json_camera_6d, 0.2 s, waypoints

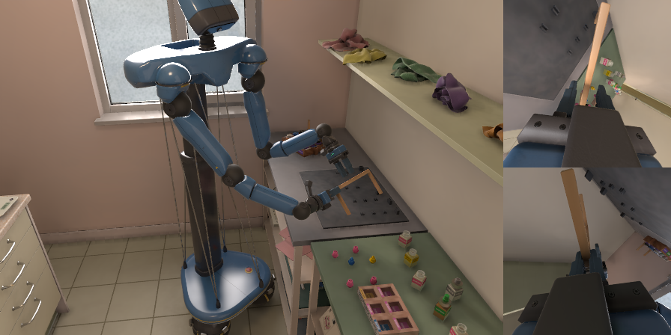R 374 104 1625, 76 -33 56, -44 36 82, 13. L 446 24 1699, 47 87 -12, 45 -35 -82, 38. Base. Camera 1947, -2 -87 -50
{"right": {"position": [0.374, 0.104, 1.625], "rotation": [0.472, 0.873, -0.124, -0.444, 0.357, 0.822], "gripper": 0.013}, "left": {"position": [0.446, 0.024, 1.699], "rotation": [0.757, -0.337, 0.559, 0.448, -0.354, -0.821], "gripper": 0.038}, "base": [0.000, 0.000, 0.000]}

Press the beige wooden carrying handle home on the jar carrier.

{"right": {"position": [0.374, 0.104, 1.625], "rotation": [0.471, 0.873, -0.121, -0.445, 0.354, 0.823], "gripper": 0.000}, "left": {"position": [0.448, 0.027, 1.699], "rotation": [0.757, -0.337, 0.559, 0.448, -0.354, -0.821], "gripper": 0.038}, "base": [0.000, 0.000, 0.000]}
